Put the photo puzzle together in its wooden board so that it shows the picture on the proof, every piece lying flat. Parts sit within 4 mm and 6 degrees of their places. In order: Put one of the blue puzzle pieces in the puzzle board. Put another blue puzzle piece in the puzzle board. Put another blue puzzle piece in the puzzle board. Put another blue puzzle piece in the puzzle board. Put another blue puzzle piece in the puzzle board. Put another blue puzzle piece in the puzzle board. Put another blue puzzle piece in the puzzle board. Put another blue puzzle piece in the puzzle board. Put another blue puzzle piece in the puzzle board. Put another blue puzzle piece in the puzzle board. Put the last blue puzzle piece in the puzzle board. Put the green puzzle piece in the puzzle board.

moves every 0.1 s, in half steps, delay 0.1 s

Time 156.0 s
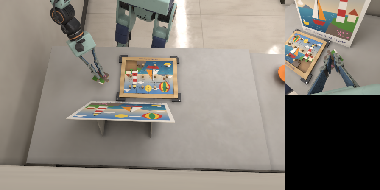C570 R448704353535582455422499437010e443568420

R602504565503458497500
R595506558503462497500
R584512549501466498500
R562522535501476498500
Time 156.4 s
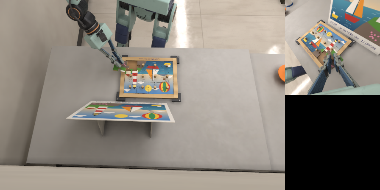C570 R470704367548582468445499416010e446565421

R538530521501486498500
R518532510500492500500
R506530502
R500520500
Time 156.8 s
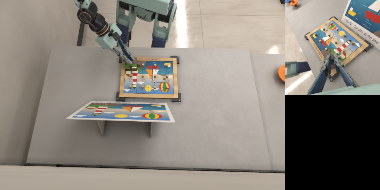C570 R480710372552582475457500410010e443569417

R498510499
R497504500
hold
hold
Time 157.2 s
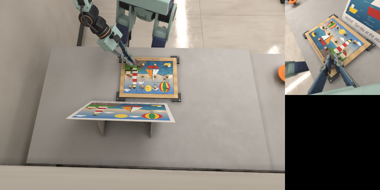C570 R479713372552582475457500410010e441572416

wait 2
R501500498
R501504498
R501506498
R501504498
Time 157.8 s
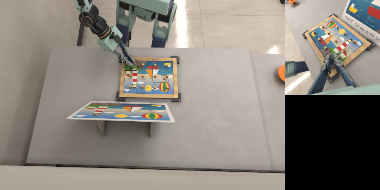C570 R480714372551582475457500410010e440572416

R500502500
R500504500
R500504500
R500506500
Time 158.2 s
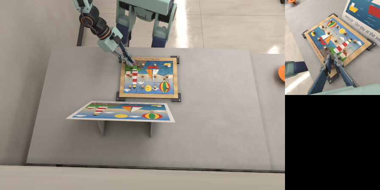C570 R480715372552582475457500410010e440573416

R500506500
hold
hold
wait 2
R500504500
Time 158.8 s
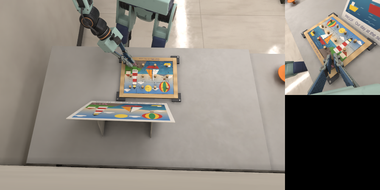C570 R480715372551582475457500410010e439574416

R500506500
R500506500
R500504500
hold
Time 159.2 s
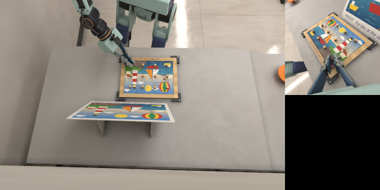C570 R480716372552582475457500410010e438575415

R500500500500498500519
hold
R500500500500500500500
hold
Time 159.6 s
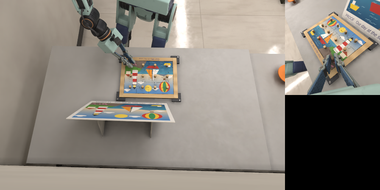C570 R480717372552582476458500409020e438575415

hold
hold
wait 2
R500484500500500500504
R501464498
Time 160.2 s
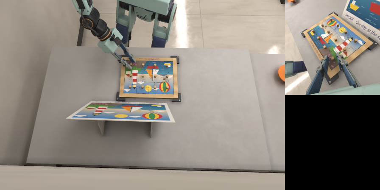C570 R480716372552582475457500410030e438575415

R511436493
R523416485500500500540
R541406472500500500540
R555410465501500498540
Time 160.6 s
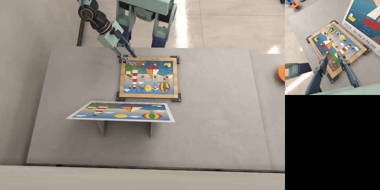C570 R483701370551582475457499410045e450564419

R548430470501498498539
R533454478
R517478488
R507492495
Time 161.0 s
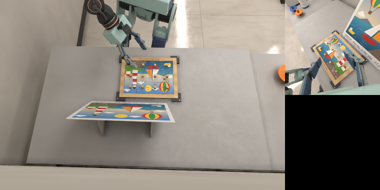C570 R492688364551582476457500410090e466555424

hold
hold
hold
hold
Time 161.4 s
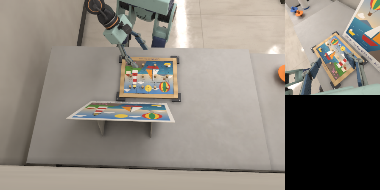C570 R492688364552582476457500409090e466554424

hold
hold
hold
hold
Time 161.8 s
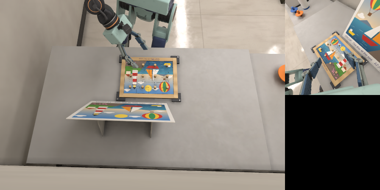C570 R492688364552582476457500409090e466554424

hold
hold
hold
hold
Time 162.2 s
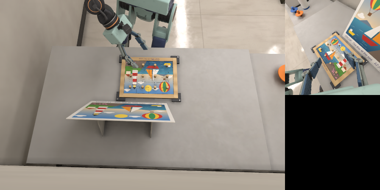C570 R492688364552582476458500409090e466554424

done
